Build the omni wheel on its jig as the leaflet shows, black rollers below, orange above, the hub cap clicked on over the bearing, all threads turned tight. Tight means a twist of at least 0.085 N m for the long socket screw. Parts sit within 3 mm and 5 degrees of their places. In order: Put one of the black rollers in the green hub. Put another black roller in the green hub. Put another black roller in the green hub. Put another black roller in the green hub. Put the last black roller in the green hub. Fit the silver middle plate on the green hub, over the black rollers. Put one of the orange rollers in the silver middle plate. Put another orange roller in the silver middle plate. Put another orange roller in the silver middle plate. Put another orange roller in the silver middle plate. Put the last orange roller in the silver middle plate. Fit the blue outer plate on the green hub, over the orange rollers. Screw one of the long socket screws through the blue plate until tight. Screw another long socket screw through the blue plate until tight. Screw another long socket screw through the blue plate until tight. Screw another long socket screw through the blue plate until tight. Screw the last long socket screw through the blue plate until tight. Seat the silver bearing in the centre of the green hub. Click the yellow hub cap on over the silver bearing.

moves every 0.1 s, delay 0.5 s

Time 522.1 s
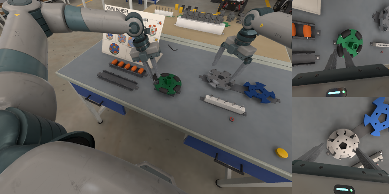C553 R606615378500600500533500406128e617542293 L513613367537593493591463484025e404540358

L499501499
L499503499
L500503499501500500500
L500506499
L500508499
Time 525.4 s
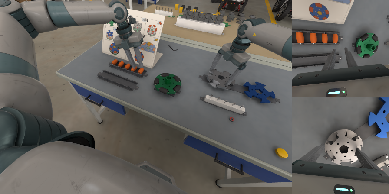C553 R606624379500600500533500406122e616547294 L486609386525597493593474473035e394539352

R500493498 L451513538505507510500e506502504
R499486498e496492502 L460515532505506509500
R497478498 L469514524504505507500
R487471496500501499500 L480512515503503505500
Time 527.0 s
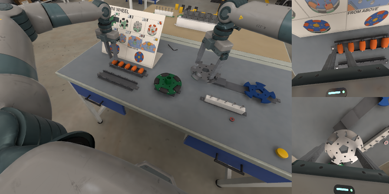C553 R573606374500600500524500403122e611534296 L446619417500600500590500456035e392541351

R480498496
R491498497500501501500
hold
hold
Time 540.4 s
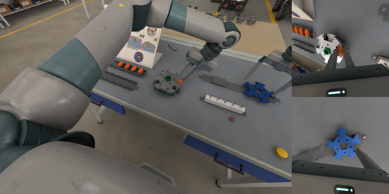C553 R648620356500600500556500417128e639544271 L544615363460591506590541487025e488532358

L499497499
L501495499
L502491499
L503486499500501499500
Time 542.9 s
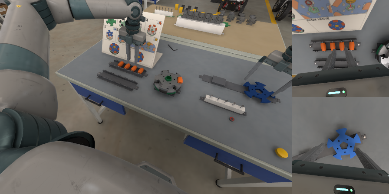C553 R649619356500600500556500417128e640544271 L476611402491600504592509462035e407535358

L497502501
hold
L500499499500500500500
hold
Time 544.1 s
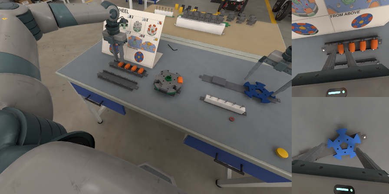C553 R649619356500600500556500417128e640544271 L457619412500600500589500455035e395541353

L500509499
L500504499
L500501499500500500465
hold
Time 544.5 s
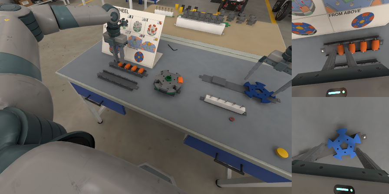C553 R649619356500600500556500417128e640544271 L457622412500600500589500455035e395542354

hold
L500499499
hold
L500497499
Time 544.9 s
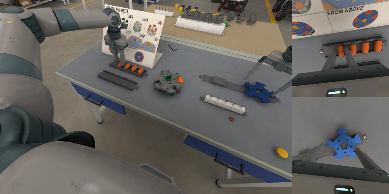C553 R649619356500600500556500417128e640544271 L457625412500600500589500455035e396544354

L500493499
L501486498501501500500
L503479496501503501500e505489502
L511473489502507503500
L520468482503511505500
L533467472503515506500
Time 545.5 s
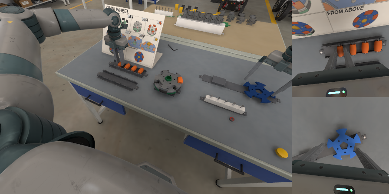C553 R649619356500600500556500417128e640544271 L457625412500600500589500455025e396544354

L543468464504517506500
L550472457504518506500e528481511
L553475454505518506500e533479512
L555480452505518506500e541480514
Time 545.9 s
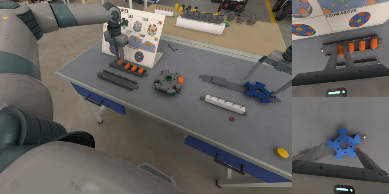C553 R649619356500600500556500417128e640544271 L459618410498600502587502451025e396541354

L555483451505518506500e545482514
L556486451505518505500e551484514
L556488451506518505500e554482512
L557491451506518504500
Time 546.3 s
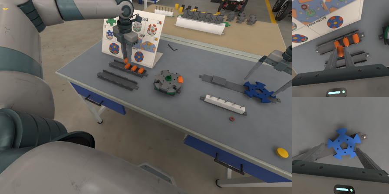C553 R649619356500600500556500417128e640544271 L473608399492599508575511435025e401535356

L557493451506518504500
L557496451506518503500
L556499451507518503500e571489503
L553504453507519503500e570492500
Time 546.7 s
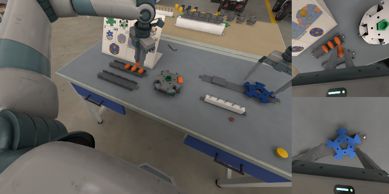C553 R649620356500600500556500417128e640544271 L492603382487598517559521422025e415528360

L548509457507518502500e567496497
L539514465506516501500
L529517474505513501500
L517515484503509500500
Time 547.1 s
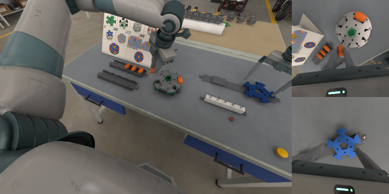C553 R649619356500600500556500417128e640544271 L512601366487595528540530413025e435522363

L509511491502505500500
hold
L500502498
hold
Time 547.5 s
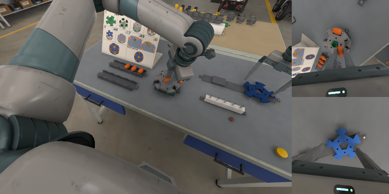C553 R649620356500600500556500417128e639544271 L528605353491592538520539410025e458520363

hold
hold
L499500500
L498501500
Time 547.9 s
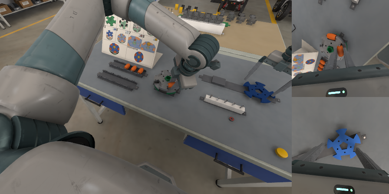C553 R649620356500600500556500417128e640544271 L532608349493591541515541410025e466522362

L498503500
L499504500
L499506500
L499508499
L499510499
L499510499
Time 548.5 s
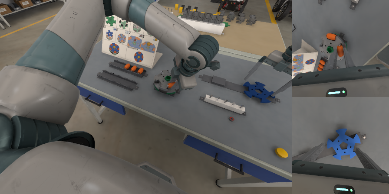C553 R649620356500600500556500417128e640544271 L532609350493591540515541410025e466523362

L500508499
L499506499
hold
hold
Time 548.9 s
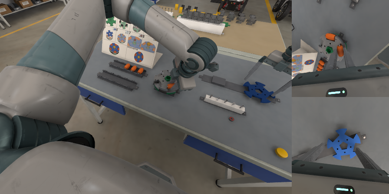C553 R649620356500600500556500417128e640544271 L531611350493591540515541410025e466524363

hold
L499500500500500500510
hold
L499499500
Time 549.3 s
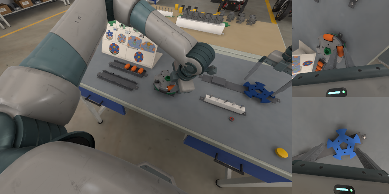C553 R649620356500600500556500417128e640544271 L531614350493591540515541410025e467527363

L499497498
L499494497
L499489495500499500500
L498484496499498499500
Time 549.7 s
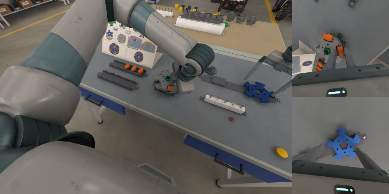C553 R649620356500600500556500417128e640544271 L531615350493591540515541410035e467527363

L490482501497494499500
L480482511495489499500
L466486525493485498500e454496504
L456490536492481497500
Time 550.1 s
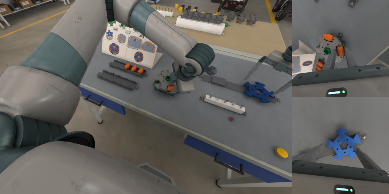C553 R649620356500600500556500417128e640544271 L531614349493591540515541410035e467527363

L448496544492480497500
L445499548492479496500
L444503550492479496500
L444504551492479495500e435515494
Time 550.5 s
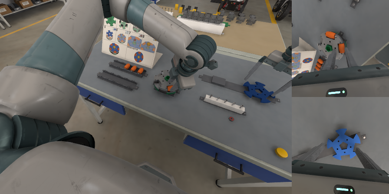C553 R649620356500600500556500417128e639544271 L529609350492592538520538410035e462524363

L444506551493479495500
L445507551493479495500
L446509550494479494500
L447511550494479494500
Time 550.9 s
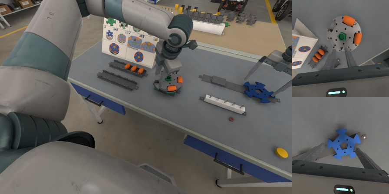C553 R649620356500600500556500417128e640544271 L513607363488596526542529414035e440525364

L448513548495479493500e465515489
L452514545495479493500
L460514537496482493500
L469514529497485495500
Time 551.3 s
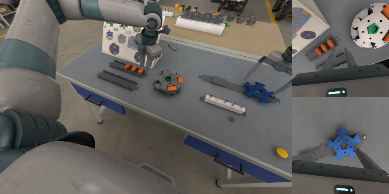C553 R649620356500600500556500417128e640544271 L495609381489598513564517425035e418531362

L480512518499490496500
L489509510500494498500
hold
hold
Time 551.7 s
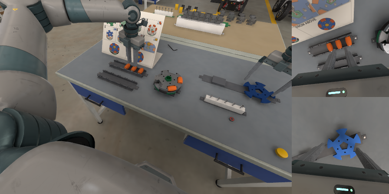C553 R649620356500600500556500417128e640544271 L477613398495600503581506442035e405536358

L500500499
hold
hold
hold
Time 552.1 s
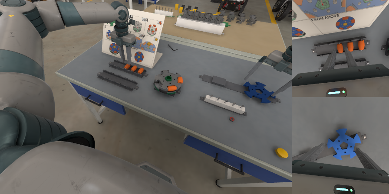C553 R649619356500600500556500417128e640544271 L468618406500600500589500454035e400540356

hold
hold
L502498498
hold
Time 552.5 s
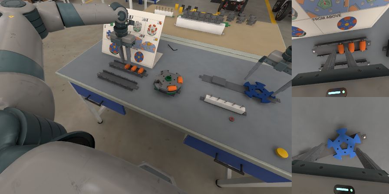C553 R649619356500600500556500417128e640544271 L468619406500600500589500455035e400540356

L502498498
hold
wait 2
L500501499
L500504498500499500500
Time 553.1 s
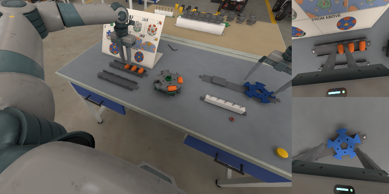C553 R649620356500600500556500417128e640544271 L468619406500600500589500455035e400540356

L500506498
L500507498
L500510499
L500513499
L500512499
L500509499
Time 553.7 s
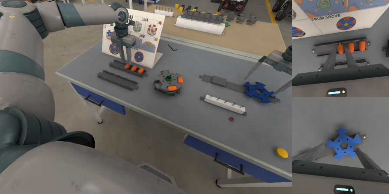C553 R649619356500600500556500417128e640544271 L469619406500600500589500455035e400541356

L500504499
L500501499500500500465
hold
hold
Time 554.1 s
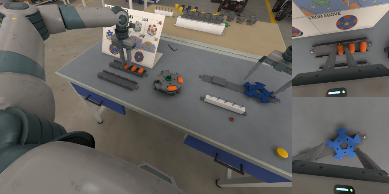C553 R649619356500600500556500417128e640544271 L469623406500600500590500456035e400542356

hold
hold
L500496499
L501493499
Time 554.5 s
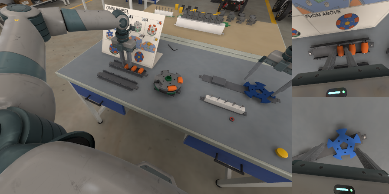C553 R649620356500600500556500417128e640544271 L469625406500600500590500456030e400543356

L502487498501497501500
L504480497501493502500
L513473494502485504500e516484506
L525468489502477506500e528478510
L540466482502469508500
L552467478501464510500
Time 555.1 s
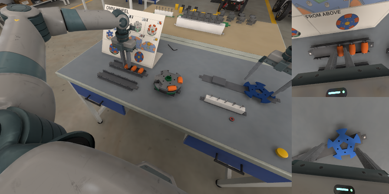C553 R649619356500600500556500417128e640544271 L469625406500600500590500456025e400543356

L561471474500462510500
L565476473499462511500e578481516
L567481471498462510500e581484512
L568484471497461510500
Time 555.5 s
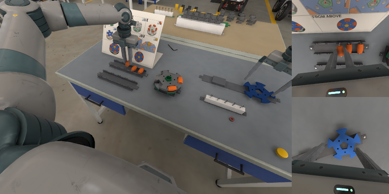C553 R649619356500600500556500417128e640544271 L472617405497600501595504470025e404539357

L568488470496461509500
L568491471496461509500
L565498472495462508500e575507496
L560503474494462507500
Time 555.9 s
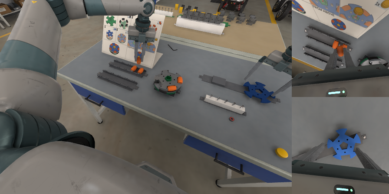C553 R649620356500600500556500417128e640544271 L491607397485599498598516512025e424531363

L549509478494466505500
L537513483494471504500
L522513489496480502500
L511510494497488501500
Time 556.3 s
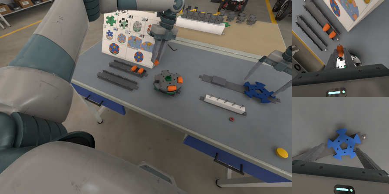C553 R649620356500600500556500417128e640544271 L514603387477596484580528553025e451528365

L503505498
hold
L500500499
hold
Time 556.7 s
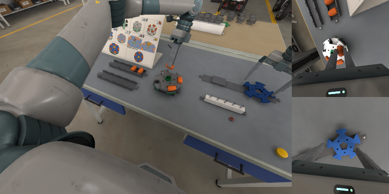C553 R648620356500600500556500417128e639544271 L533605380479592468550538578025e470533363

hold
hold
hold
L498499499
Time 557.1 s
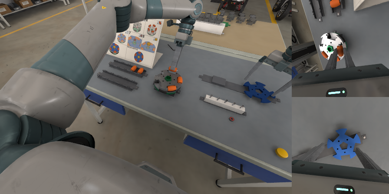C553 R649620356500600500556500417128e640544271 L536608379482591464541541582025e473536363

L497499499
hold
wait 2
L498500500
L498501500500499500500
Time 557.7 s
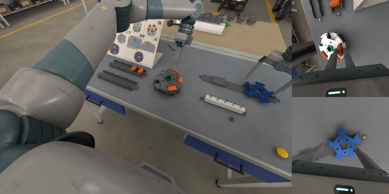C553 R649620356500600500556500417128e640544271 L536608378482591464541541582025e473536363

L498503500
L499504499
L499506499
L499508499
L499510499
